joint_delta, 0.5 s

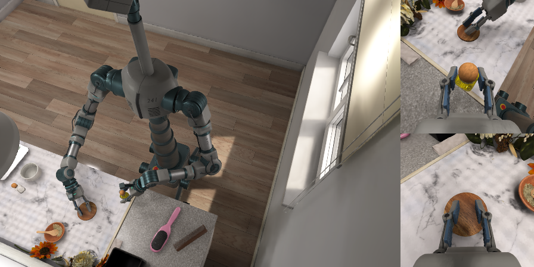R joints 20 28 -22 86 62 -53 140, 576 -180 26, 52 57 -63, 74 -67 0, 34. L joints 22 26 -43 116 -142 61 -3, 453 -2 98, 43 -62 -66, -82 -57 0, 42. Torso joints 417. Base. Camera 716 515 1510, -46 -17 -87, -34 94 0

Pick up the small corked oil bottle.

R305570559699484538547500 L478611627638534581616490 B500500500
